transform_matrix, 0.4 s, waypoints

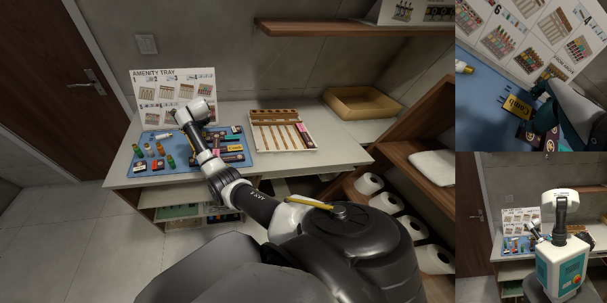R 665 -251 51, 0 0 -100, 91 -42 0, 50, tips 15 14 124, 24 79 125, 6 80 125, -10 40 66, -21 39 60. Base. Head -32 47. Camera 83 -45 579, 55 -36 -76, -52 -85 2
matrix: 0.423 0.906 -0.002 0.665 0.906 -0.423 0.002 -0.251 0.001 -0.003 -1.000 0.051; gripper: 0.050; thumb: 0.015 0.014 0.124; index: 0.024 0.079 0.125; middle: 0.006 0.080 0.125; ring: -0.010 0.040 0.066; little: -0.021 0.039 0.060
base: 0.000 0.000 0.000
head: -0.551 0.815

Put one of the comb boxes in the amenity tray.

matrix: 0.423 0.906 -0.001 0.666 0.906 -0.423 0.002 -0.251 0.002 -0.002 -1.000 0.019; ring: -0.010 0.040 0.065
